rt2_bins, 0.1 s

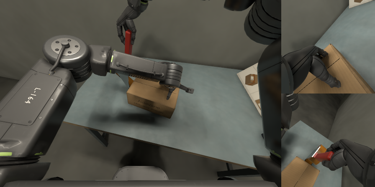R 558 47 329, -4 -14 -99, 42 89 -14, 18, tips 14 26 104, 19 56 106, 4 57 106, -9 36 47, -18 35 43. L 485 -153 114, 3 -1 -100, -91 41 -3, 81, tips 13 11 102, 17 -88 105, 3 -90 105, -11 -90 103, -23 -88 85. Base. Head 0 50. Camera 130 2 516, 64 0 -77, 0 -100 0

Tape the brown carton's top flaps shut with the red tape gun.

0 126 121 131 135 127 129 245 128 128 128 128 128 128 128 128 128 128 128 128 128 128 128 128 128 128 128 128 128 28 128 128 128 128 128 128 128 128 128 128 128 128 128 128 128 128 128 128 128 128
